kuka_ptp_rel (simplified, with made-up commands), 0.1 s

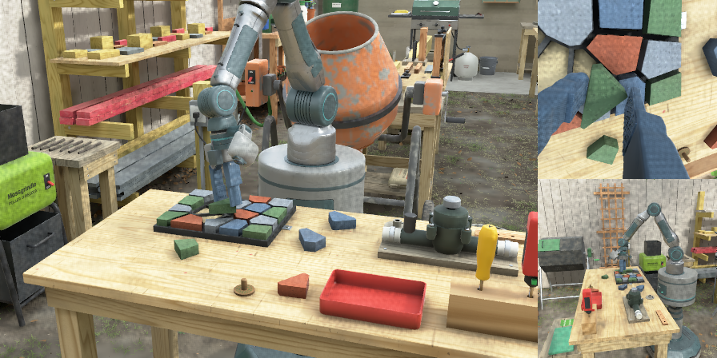R joints 29 22 120 22 37 -5, 466 -179 85, 16 17 -97, 65 72 23, 45. Torso joints 132. Base. Camera 1851 46 625, -94 -9 -33, -10 100 -1

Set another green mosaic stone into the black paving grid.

PTP_REL {A1 0.64, A2 0.20, A3 0.60, A4 0.34, A5 -0.60, A6 -1.07}
GRIP(35.4)
